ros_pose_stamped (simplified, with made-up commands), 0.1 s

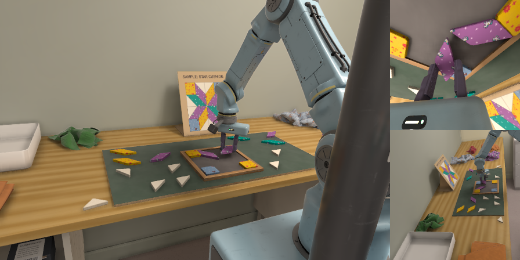R 563 -27 52, 0 1 -100, 71 71 1, 32. Base. Camera -214 424 405, 87 -37 -32, -38 -92 4
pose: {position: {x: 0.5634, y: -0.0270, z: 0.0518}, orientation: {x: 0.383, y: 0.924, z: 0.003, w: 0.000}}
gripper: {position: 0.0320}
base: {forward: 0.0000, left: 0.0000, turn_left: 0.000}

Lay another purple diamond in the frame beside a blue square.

pose: {position: {x: 0.5629, y: -0.0262, z: 0.0468}, orientation: {x: 0.382, y: 0.924, z: 0.004, w: -0.001}}
gripper: {position: 0.0280}
base: {forward: 0.0000, left: 0.0002, turn_left: 0.000}
